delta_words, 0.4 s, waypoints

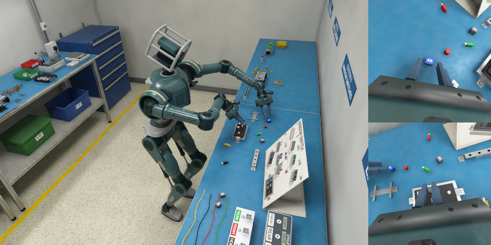R 309 1008 1363, 67 70 -25, -35 0 -94, 11. L 508 1053 1491, 21 73 -65, -95 -1 -32, 37. Base. Camera 1101, -4 59 81, 100 6 0

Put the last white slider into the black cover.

R right 2 down 10 tipaway 0 close 3 L right 3 down 10 near 11 tipaway 1 cw 2 B500500500
